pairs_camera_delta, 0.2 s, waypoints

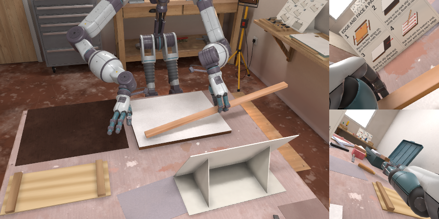R -197 100 1312, -6 99 16, -16 15 -98, 35, tips 72 128 91, 37 177 119, 6 189 125. L 268 -14 1395, 16 78 60, -34 -53 78, 28, tips 21 -33 153, 30 -81 154, 5 -82 154. Base. Camera 1678, 2 -82 -57

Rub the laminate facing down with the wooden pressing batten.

R: position x=+19 y=+14 z=+2 rotation rx=-1.1 ry=+0.0 rz=-0.4 grip=+1 thumb thumb_x=+0 thumb_y=+0 thumb_z=+0 index index_x=+0 index_y=+0 index_z=+0 middle middle_x=+0 middle_y=-1 middle_z=+1 | L: position x=-2 y=+19 z=-11 rotation rx=-1.1 ry=+0.2 rz=+1.2 grip=-14 thumb thumb_x=+2 thumb_y=-27 thumb_z=-9 index index_x=-1 index_y=+18 index_z=-5 middle middle_x=+0 middle_y=+10 middle_z=-3 | base forward=+0 left=+0 turn_left=+0.0
